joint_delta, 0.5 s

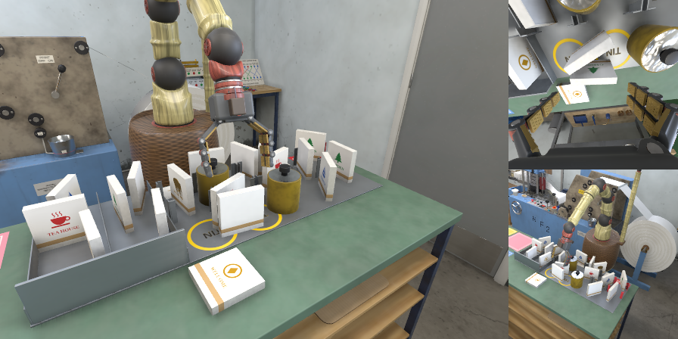R joints 3 4 40 87 -4 30 8, 663 -42 167, 32 -5 -95, 13 99 -1, 132. Torso joints 248. Base. Camera 1180 -328 456, -76 48 -43, 53 85 1

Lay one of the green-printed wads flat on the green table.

R504503504502521490481500 B500500500
